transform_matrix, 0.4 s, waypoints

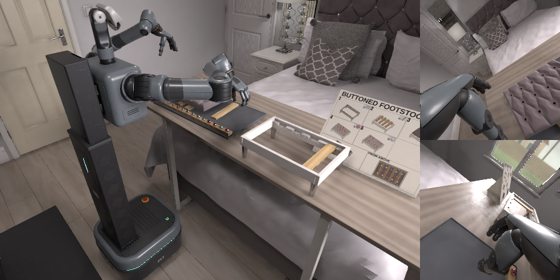R 575 -315 129, 8 1 -100, 7 -100 -1, 52, tips 17 12 124, 27 81 125, 6 81 125, -16 81 121. L 529 206 297, 0 0 -100, -100 -8 0, 96, tips 17 13 122, 29 -106 123, 6 -107 125, -18 -107 121. Base. Camera -467 -1115 767, 59 58 -56, 69 -72 -2
right matrix: 0.994 0.071 0.079 0.575 0.070 -0.997 0.015 -0.315 0.080 -0.009 -0.997 0.129; gripper: 0.052; thumb: 0.017 0.012 0.124; index: 0.027 0.081 0.125; middle: 0.006 0.081 0.125; ring: -0.016 0.081 0.121
left matrix: 0.080 -0.997 0.000 0.529 -0.997 -0.080 -0.002 0.206 0.002 0.000 -1.000 0.297; gripper: 0.096; thumb: 0.017 0.013 0.122; index: 0.029 -0.106 0.123; middle: 0.006 -0.107 0.125; ring: -0.018 -0.107 0.121
base: 0.000 0.000 0.000

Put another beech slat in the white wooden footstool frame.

right matrix: 0.994 0.081 0.075 0.605 0.080 -0.997 0.015 -0.199 0.076 -0.009 -0.997 0.095; gripper: 0.053; index: 0.027 0.082 0.125; ring: -0.016 0.082 0.121
left matrix: 0.080 -0.997 0.000 0.529 -0.997 -0.080 -0.003 0.206 0.003 0.000 -1.000 0.297
